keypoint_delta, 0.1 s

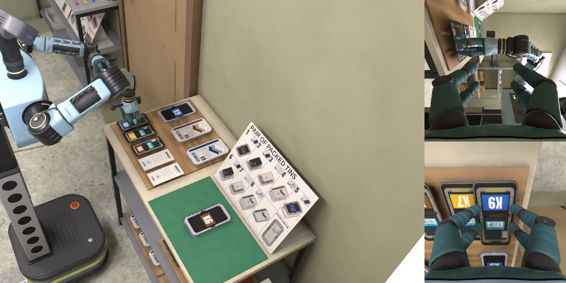R -271 1423 1440, 0 100 1, -51 0 86, 48, tips 19 -31 131, 19 32 131, -19 32 131, -19 -31 131. L -390 1299 1594, 51 0 -86, 0 -100 0, 58, tips 19 37 131, 19 -37 131, -19 -37 131, -19 37 131. Base. Camera 1474, 5 73 68, 100 -7 0

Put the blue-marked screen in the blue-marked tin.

R520479447481504534496494508t500510498i500485497m500485497r500514497 L500500499500495500500504501t500500500i500499500m500499500r500500500 B500500500
